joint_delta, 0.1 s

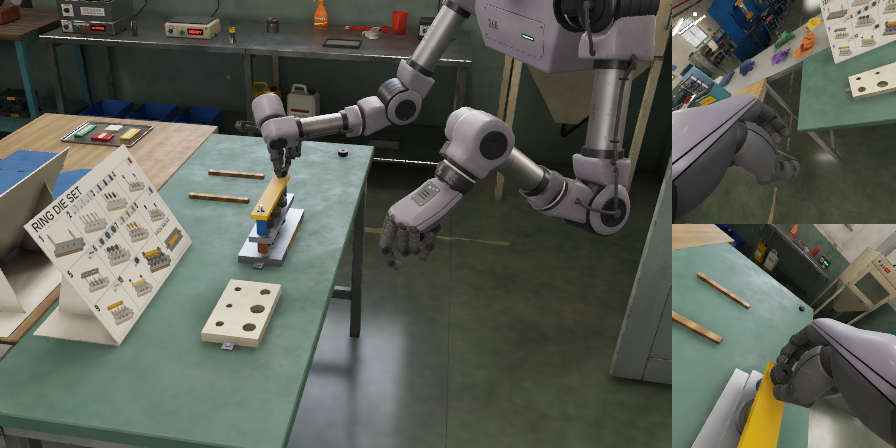R joints 21 7 65 -25 -106 119, 445 -435 153, 0 0 -100, -58 -81 0, 29, tips 9 24 124, 22 66 125, 5 70 126, -12 41 57, -28 39 52. L joints -1 13 129 10 -91 8, 439 310 314, 0 0 -100, -100 0 0, 36, tips 15 -21 124, 23 -72 125, 5 -72 126, -11 -40 66, -27 -37 59. Torso joints 673. Base. Camera 873 1113 869, -31 -82 -48, -94 35 2

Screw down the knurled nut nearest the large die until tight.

R408495622447622277501t499499499i500501500m500502500r500500500l500501499 L500500500500500500501t500500500i500501500m500500500r500500500l500500500 B500500500
